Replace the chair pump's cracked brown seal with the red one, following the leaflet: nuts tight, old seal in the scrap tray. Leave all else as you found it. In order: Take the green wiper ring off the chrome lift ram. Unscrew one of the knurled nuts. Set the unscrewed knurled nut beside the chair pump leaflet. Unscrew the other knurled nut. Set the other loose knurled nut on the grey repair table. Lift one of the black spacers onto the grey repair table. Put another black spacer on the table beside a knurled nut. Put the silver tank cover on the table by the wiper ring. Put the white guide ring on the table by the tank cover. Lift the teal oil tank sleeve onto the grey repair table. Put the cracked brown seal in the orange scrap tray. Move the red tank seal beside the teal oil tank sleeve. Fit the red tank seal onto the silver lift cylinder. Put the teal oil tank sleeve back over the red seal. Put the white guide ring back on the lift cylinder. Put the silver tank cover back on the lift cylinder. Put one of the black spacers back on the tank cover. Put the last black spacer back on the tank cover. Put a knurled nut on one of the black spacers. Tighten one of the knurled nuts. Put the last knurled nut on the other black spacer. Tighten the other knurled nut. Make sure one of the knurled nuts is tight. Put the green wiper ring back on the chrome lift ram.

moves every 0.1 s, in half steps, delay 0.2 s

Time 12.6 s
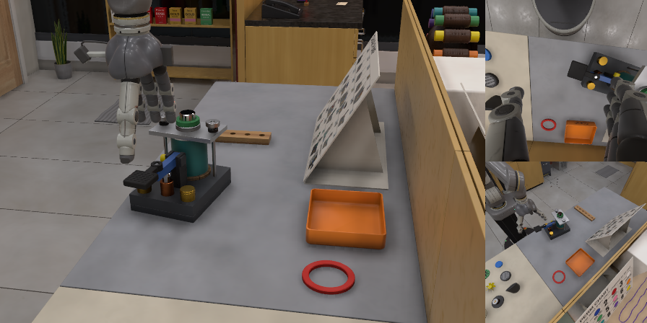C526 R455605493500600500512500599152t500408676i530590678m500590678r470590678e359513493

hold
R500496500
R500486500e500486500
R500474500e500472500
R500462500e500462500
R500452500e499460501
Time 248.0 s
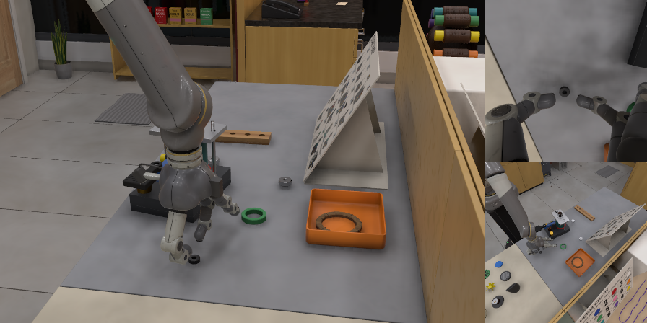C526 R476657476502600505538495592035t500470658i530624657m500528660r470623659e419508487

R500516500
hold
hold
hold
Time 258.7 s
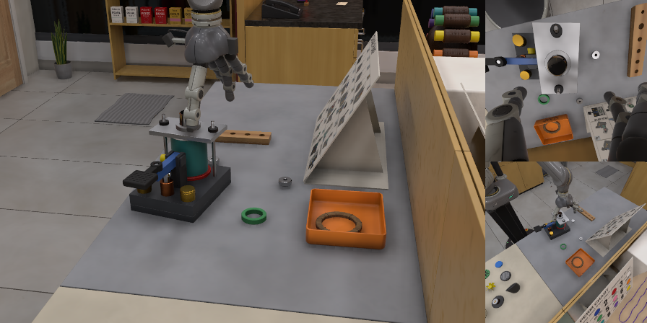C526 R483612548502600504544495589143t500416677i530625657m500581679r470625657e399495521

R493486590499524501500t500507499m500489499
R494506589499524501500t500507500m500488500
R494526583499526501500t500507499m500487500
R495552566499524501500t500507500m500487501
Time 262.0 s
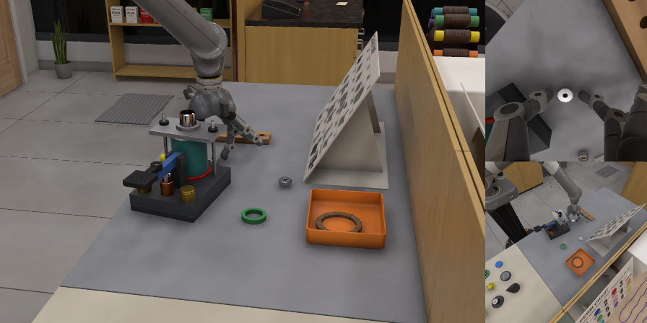C526 R480658581501600501579499561046t500464676i530625657m500533678r470623659e411525549

hold
Rt500505500m500494500
Rt500505500m500494500
Rt500505500m500494500
Rt500505500m500494500
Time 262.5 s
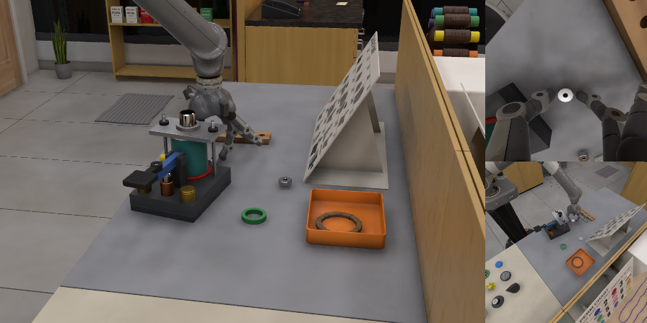C526 R480658581501600501579499561037t500468676i530625657m500528678r470623659e410525549

Rt500505500m500494500
Rt500501500m500498499
Rt500505498i500498501m500492496r500500499
Rt500509497i500494505m500485494r500496503
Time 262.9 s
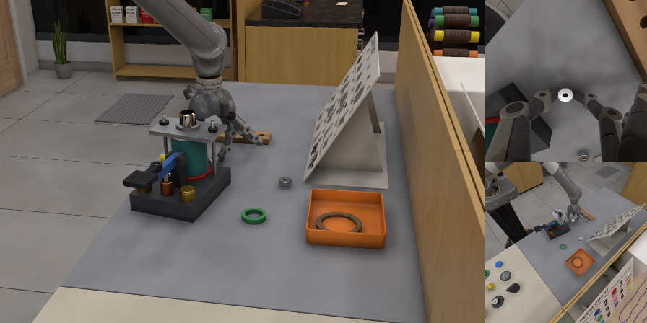C526 R480658581501600501579499561027t500472676i530625657m500523679r470623659e410525549

Rt500512496i500493506m500482493r500493506
Ri500492506m500483494r500493505
R500492500t500512496i500492506r500495504
R500480500i500492506r500496503
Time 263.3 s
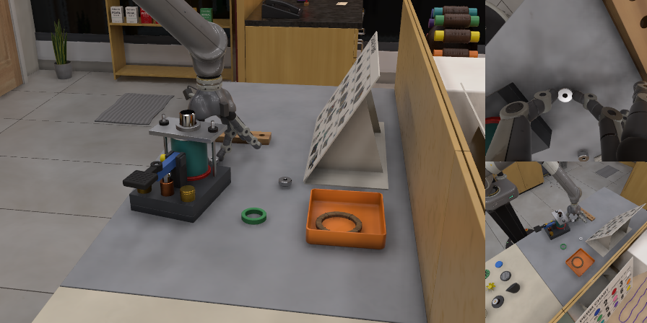C526 R480658581501600501579499561025t500473676i530619662m500521677r470615666e410525549

R500462500500496500500i500492505r500494504
R499444499500488500500i500492505r500497502
R500428500500480500500i500492505
R500416500500474500500i500492505r500498501
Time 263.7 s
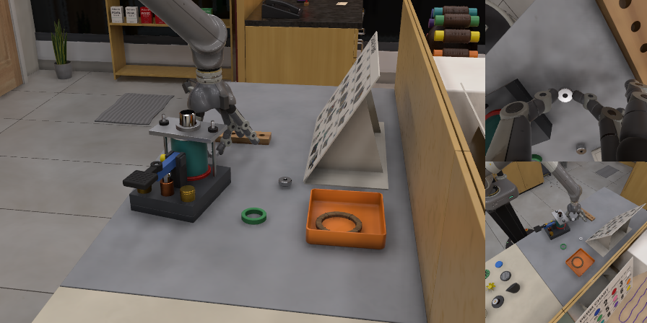C526 R480654581501600501578498562024t500473676i530610668m500521677r470610669e409523548

R499410499501470501500i500493504
R499408499500468503500
R500408497499468501500r500497502
R499410499499468501500
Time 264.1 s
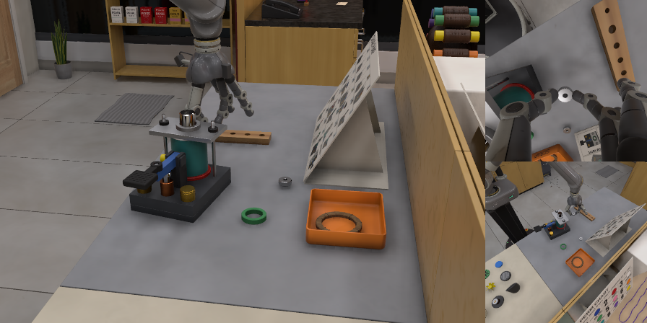C526 R480633580501600502562498578024t500473676i530600675m500521677r470606672e405512542

R489414488499468501500e473460476
R476422473500468500500i500498500r500500499e465452470
R458440457500468500500
R446464443499468501500i500498501r500499500
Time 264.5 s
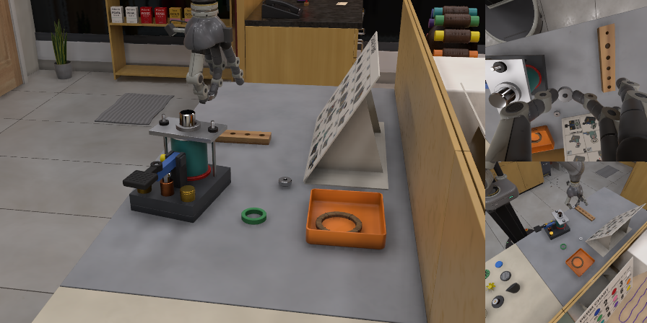C526 R479614579501600502541498591024t500473676i530598675m500521677r470603673e400503536

R441484437499468501500i500498501r500495503
R440496436499470501500r500493503
R442500442499472501500
R452500449500476503500
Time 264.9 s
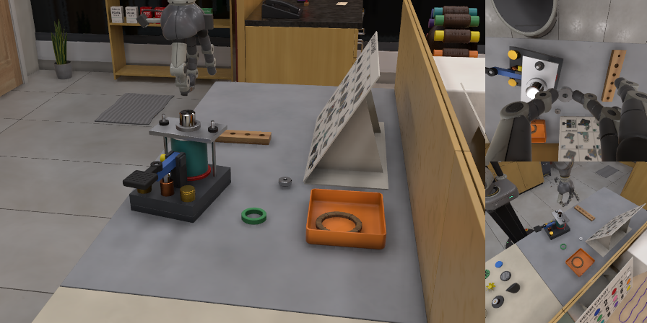C526 R467607566501600502517498599024t500474675i530595676m500521677r470600674e391491526

R462500461500482503500r500498501
R473500470499486501500
R483500481499492501500
hold
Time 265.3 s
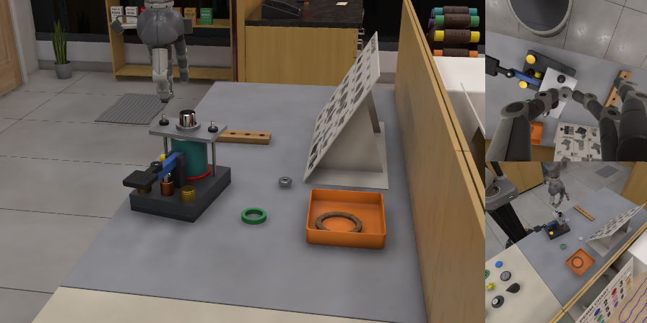C526 R457607556500600503499497600024t500474675i530595676m500521677r470595676e383484518

hold
hold
hold
hold
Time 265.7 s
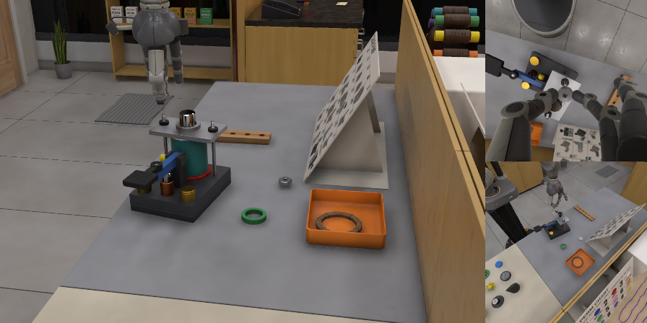C526 R455607554500600502497498600024t500474675i530595676m500521677r470594676e382483516

R500518500
R500536500
R500542500
R499538499
R499526499
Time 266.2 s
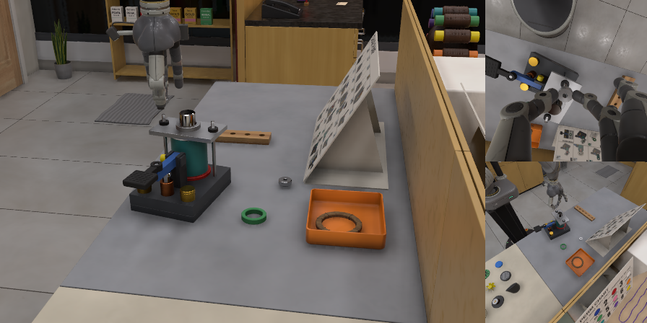C526 R455611554499600502497498600024t500474675i530595676m500521677r470594676e384484517

R500518500
hold
R500502500
hold
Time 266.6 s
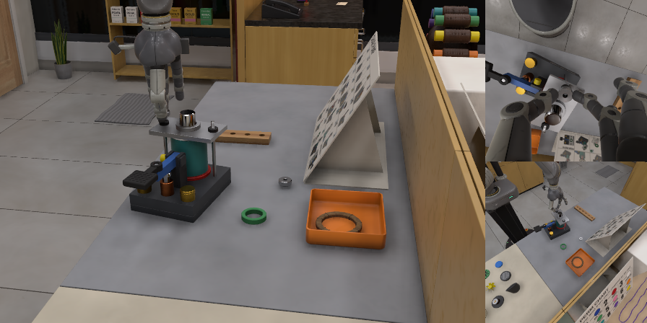C526 R455617554499600502497498600024t500474675i530595676m500521677r470594676e387486519

hold
R500500500500514500500
R500500500500530500500
R500500500500536500500
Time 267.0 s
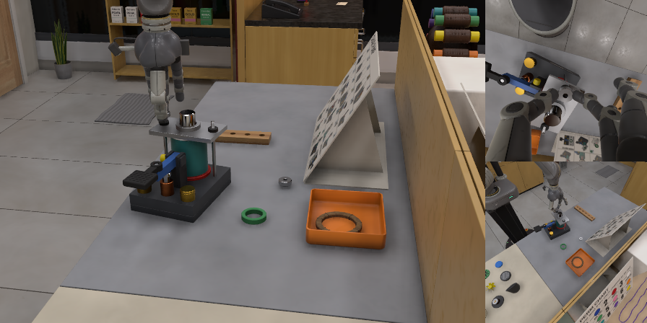C526 R455618554499600502499498600024t500474675i530595676m500521678r470594676e387486519

R500500500500536500500
R500502500500536500500
R500502500500532500500e494500514
R499500499500520500500
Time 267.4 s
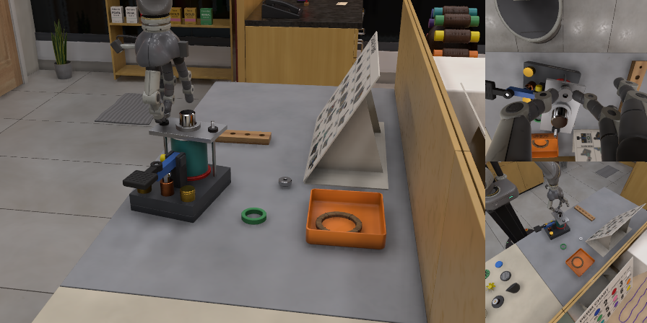C526 R456618554500600502526498597024t500474675i530595676m500521678r470594676e386486520

hold
hold
R500502500t500508497m500487496
Rt500503499m500496499
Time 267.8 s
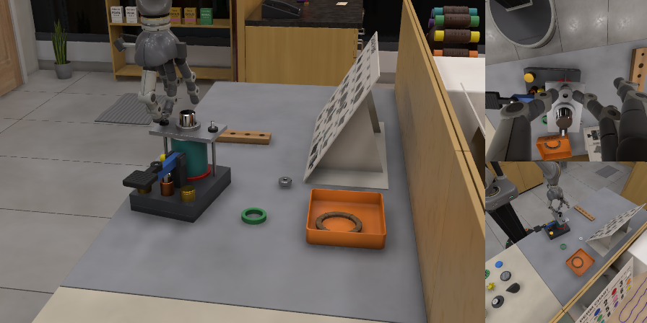C526 R455618554500600502538498593024t500474675i530595676m500521678r470594676e385486522

Rt500499500m500501500
Rt500498500m500502500
Rt500497500m500503500
Rt500496500m500504500
Rt500487500i500515492m500513500r500515492
Rt500480500i500517491m500520500r500520489
Rt500475500i500517490m500525500r500523486
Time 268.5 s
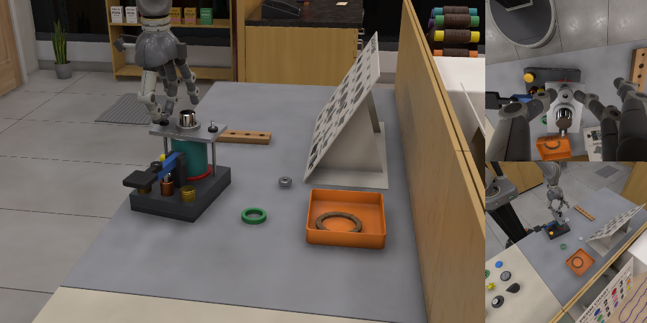C526 R455618554500600502538498593030t500471675i530595676m500524678r470594676e385486522

Rt500478500i500516489m500523500r500515489
Ri500513490r500510492
Rr500506495
Ri500503497
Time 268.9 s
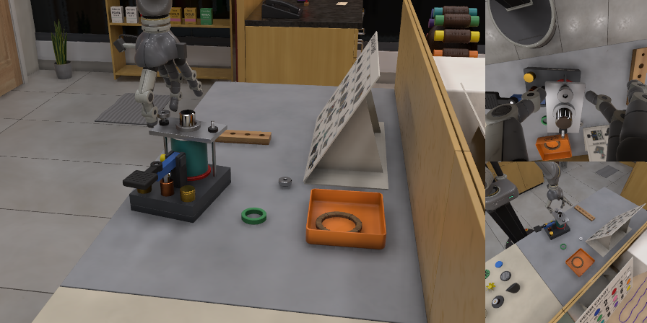C526 R456618554500600502538498593081t500447676i530615665m500551678r470618662e385486522

Ri500504497r500501499
R501500501
R506500513i500503497
R510502526r500502498
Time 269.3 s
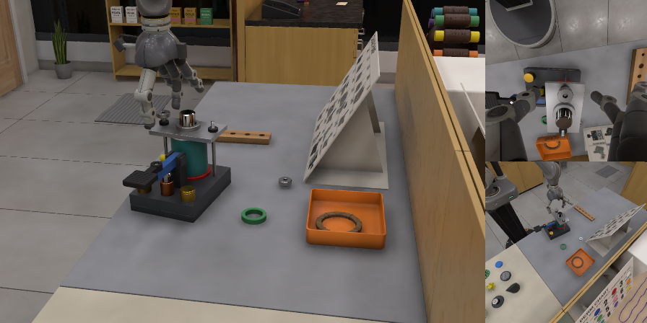C526 R456618554500600502538498593095t500440676i530622660m500558678r470624657e385486522

R511504530
R511502527
R510500523r500503497
R503500519
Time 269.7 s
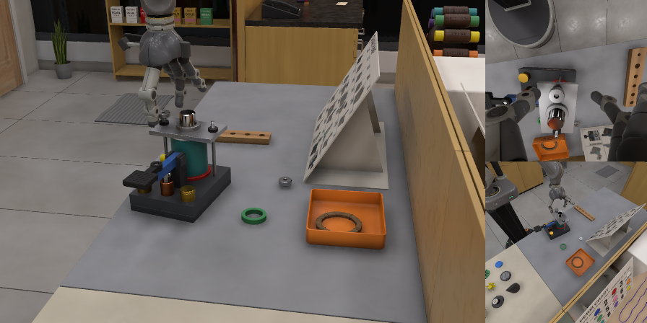C526 R457619559500600502538498593095t500440676i530625657m500558678r470623659e387488525

R489500523
R477500531
R482500540
R499500544t500505501
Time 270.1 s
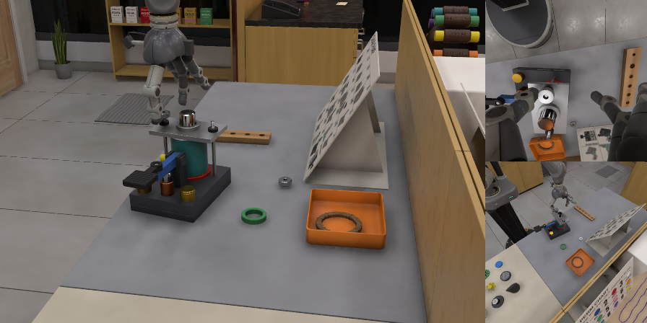C526 R458619563500600502538498593098t500436675i530625657m500558678r470622659e388489527

R521500538
R537500523t500506501
R548500502
R553500482t500504500
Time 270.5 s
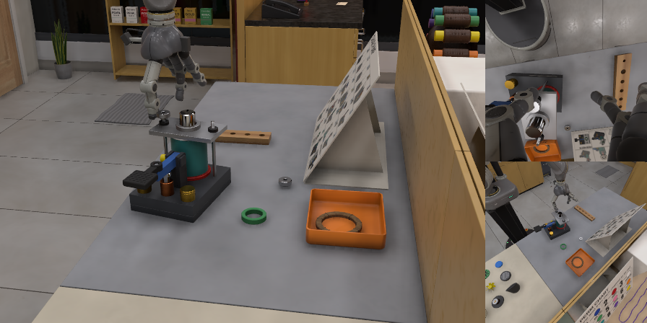C526 R456619572500600502538499592098t500437676i530625657m500558678r470622659e388491530

R543500464t500499500
R522502456t500496500
R500500455t500494500
R481500461t500492500
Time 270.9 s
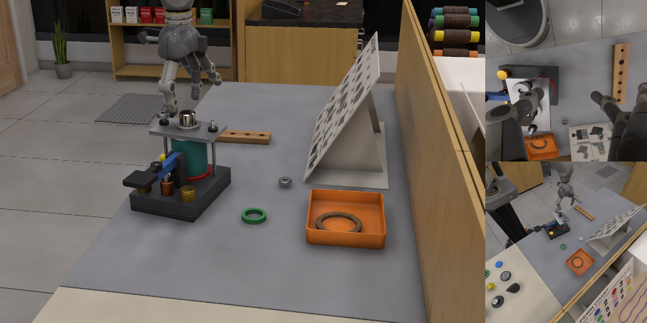C526 R466619571500600502538499592088t500446676i530625657m500558678r470622659e393494531

R462502473t500490499
R451502490t500490499
R448500514t500493499
R459500529e472492514
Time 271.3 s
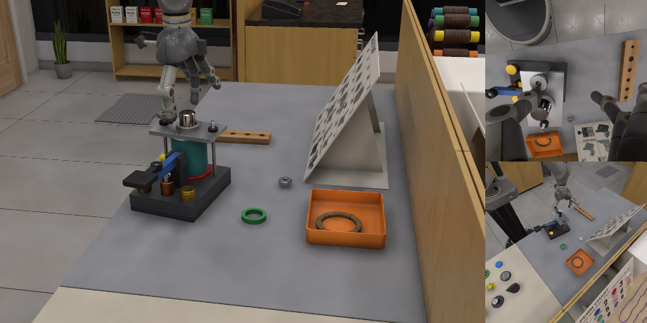C526 R464619562501600502537498593093t500442676i530625657m500558678r470622659e391491526

R477500537t500501500e485500522
R496500541t500503500
R517500533t500504500
R533500524t500505501
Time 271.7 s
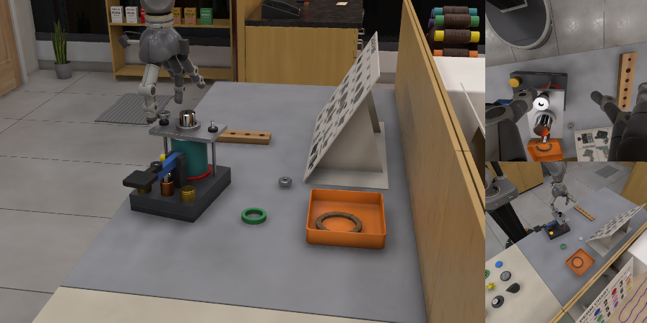C526 R455619568500600502538498593101t500434675i530625657m500558678r470622659e386489529

R546500509t500506501
R555500486t500506501
R550502463
R532504452t500498500
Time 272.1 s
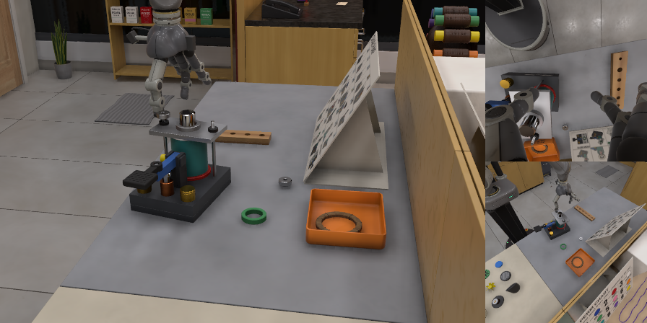C526 R459619574499600502540499592096t500439676i530625657m500558678r470622659e390493532

R505502452t500494500
R484500458t500493500
R466500471t500492499
R453500486t500491499
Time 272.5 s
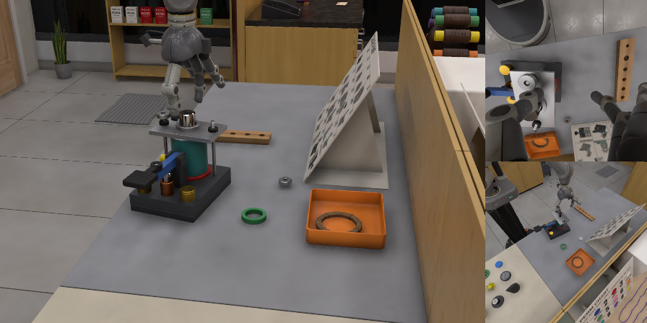C526 R467619566500600502538498593089t500445676i530625657m500558678r470622659e393494529

R449500509
R456500526
R473502535
R488502538t500503500
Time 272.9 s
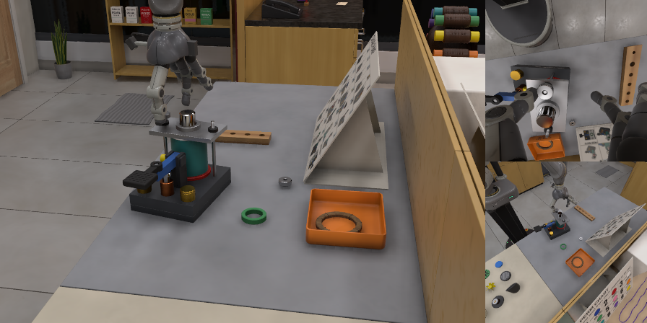C526 R459619563501600502537498593100t500435675i530625657m500558678r470622659e389490526

R497500527t500504501
Rt500505501
Rt500505501
Rt500504500
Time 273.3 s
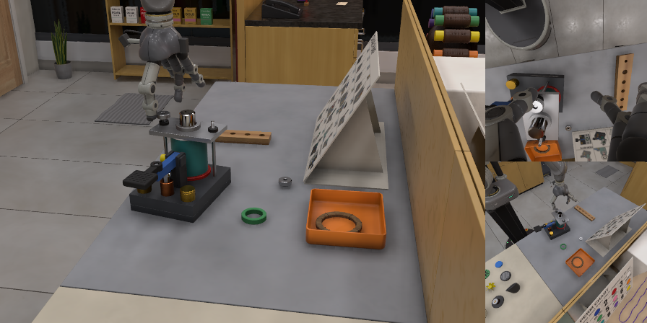C526 R455619570500600502538498593100t500435675i530625657m500558678r470622659e387490529

Rt500504500
hold
R510500505
R522500515
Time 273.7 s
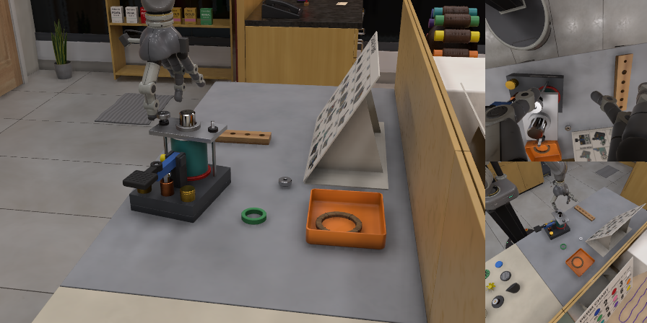C526 R455619570500600502538498593095t500439676i530625657m500558678r470622659e387490529

R536500516
R549500504
R552500483
R540500464t500497500
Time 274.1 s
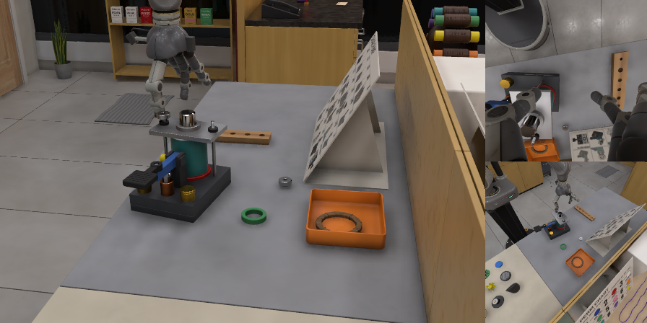C526 R459619574500600502539498592093t500442676i530625657m500558678r470622659e390492531

R519502456t500495500
R500502455t500492500
R478502461t500491500
R460500474t500491500
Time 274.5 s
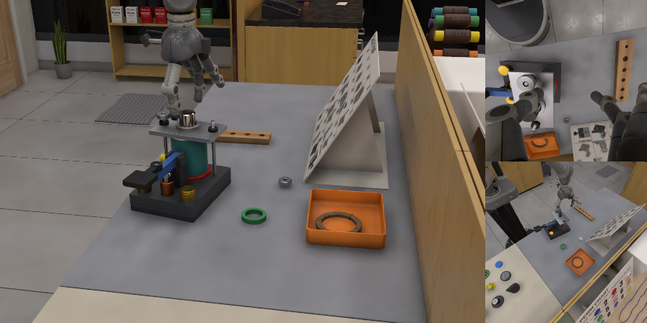C526 R467619567500600502538498593089t500446676i530625657m500558678r470622659e394494530

R451500493t500493500
R451500514t500496500e468486507
R462500529
R478500539t500502500
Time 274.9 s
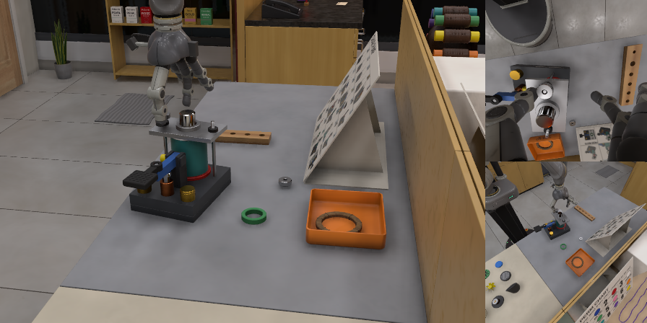C526 R461619562501600502537498593099t500436676i530625657m500558678r470622659e390490526

R498500540t500503500
R517500536t500504500
R533500524t500506500
R548500508t500507500
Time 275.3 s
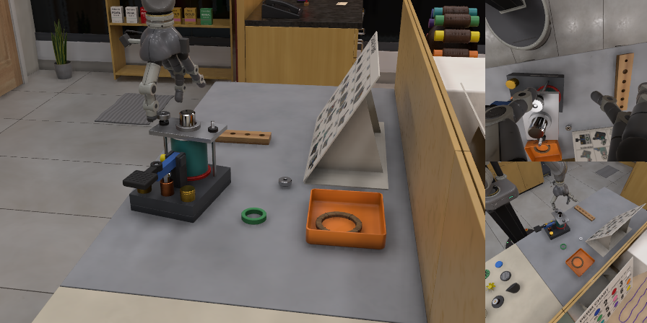C526 R456619571500600502538498592102t500433676i530625657m500558678r470622659e387490530

R555500486t500506500
R550502463
R528502453
R504502453t500495500
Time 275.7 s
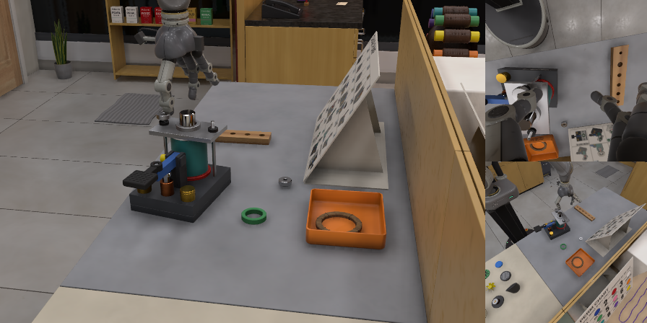C526 R465619572500600502539498592090t500445676i530625657m500558678r470622659e392494532

R481502461t500493500
R465502470t500492500
R454500488t500492499
R447500510t500494499
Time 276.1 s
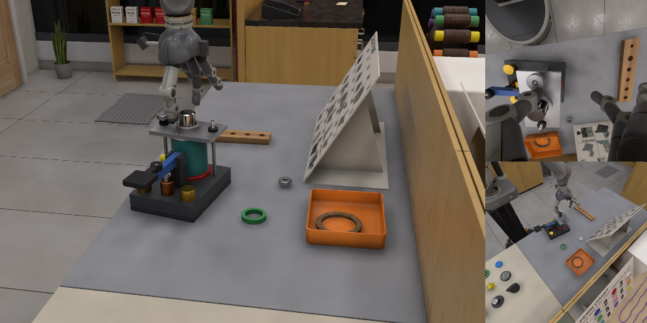C526 R466619563501600502537498593092t500443676i530625657m500558678r470622659e393493528

R456500526
R473502538t500501500
R494500541t500503501
R514500536t500504501
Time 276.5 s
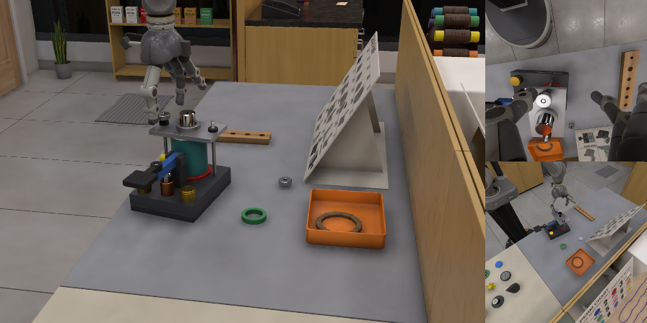C526 R456619566501600502538498593101t500434675i530625657m500558678r470622659e388489527

R530500527t500506501
R545500511t500507501
R547500501t500506501
R534502499t500503500
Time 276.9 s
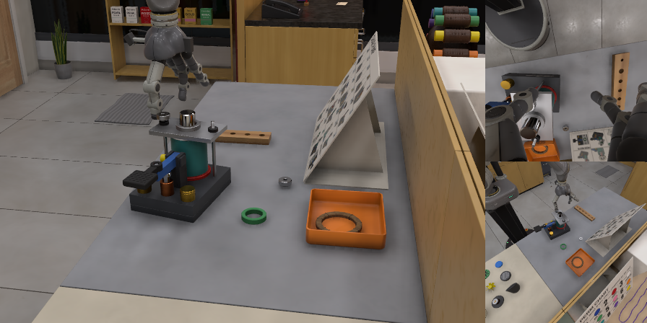C526 R458619574500600502539498592098t500437676i530625657m500558678r470622659e389492531

R511502503
R503498506t500499500
Rt500498500
hold
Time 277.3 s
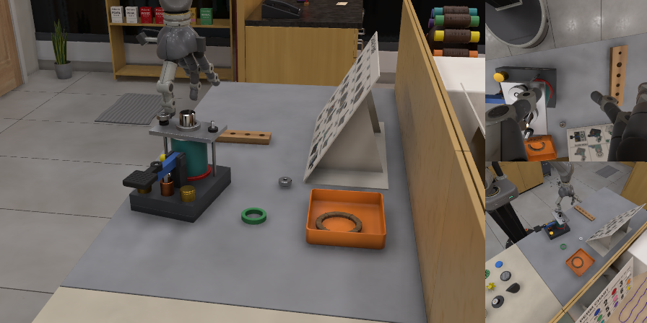C526 R464620575500600502538498592093t500442676i530625657m500558678r470622659e393495532

Rt500498500
hold
hold
hold
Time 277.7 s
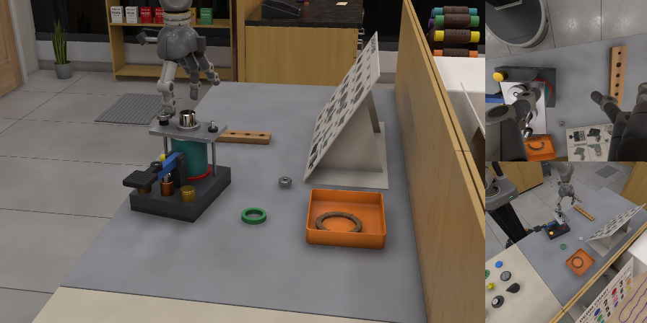C526 R464620575500600502538498593095t500440676i530625657m500558678r470622659e393495532

R496500493
R494500484
R508498476
R522500467
R518502457t500494499
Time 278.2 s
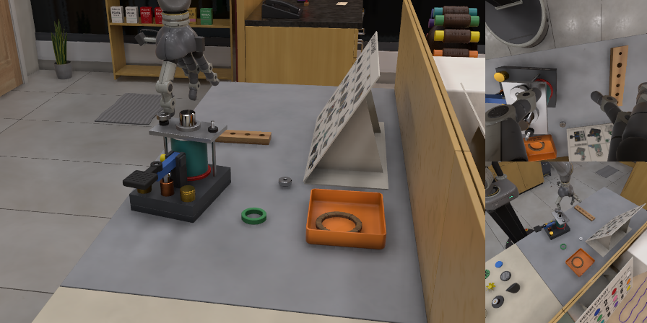C526 R463619574500600502537498593093t500442676i530625657m500558678r470622659e392494531

R502502455t500492499e496492490
R481502461t500490499
R463502471t500489499
R452500489t500491500
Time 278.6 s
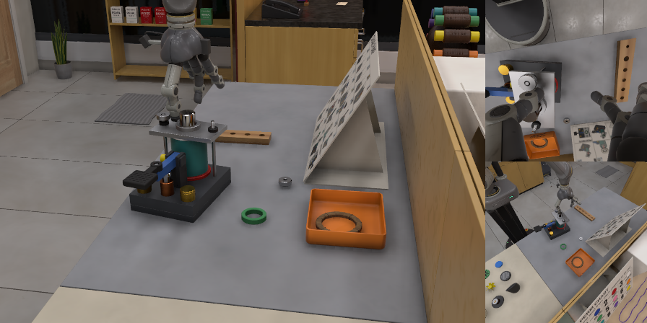C526 R467619566500600502537498593090t500445676i530625657m500558678r470622659e393494529

R453500507t500494500
R462500524t500498500
R473500533t500501500
R490500536t500504500
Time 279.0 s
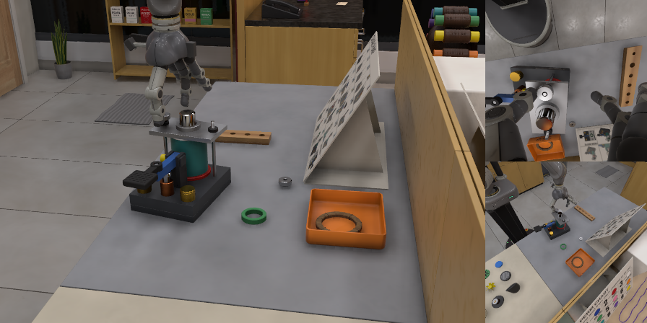C526 R459619563501600502537498593101t500434675i530625657m500558678r470622659e388490527

R507500537t500505501
R524500530t500505501
R537500518t500506501
R545500500t500505500
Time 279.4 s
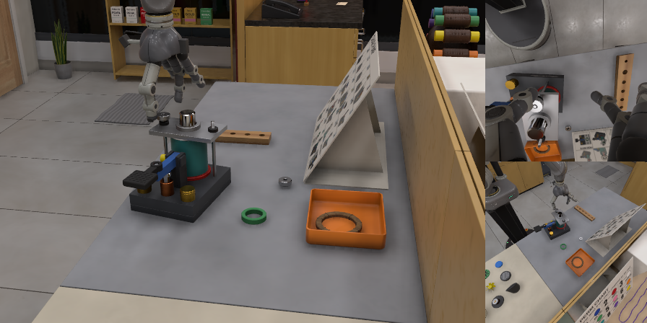C526 R455620571500600502538498593100t500435675i530625657m500558678r470622659e388491530

R551500481
R540502464
R522502456
R502502455t500494500
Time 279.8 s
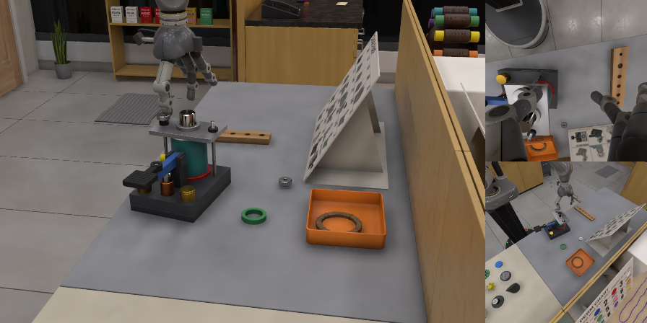C526 R464619573500600502539498592091t500444676i530625657m500558678r470622659e392494532

R484502458t500491500
R465502470t500489500
R456500484t500489500
R464500490
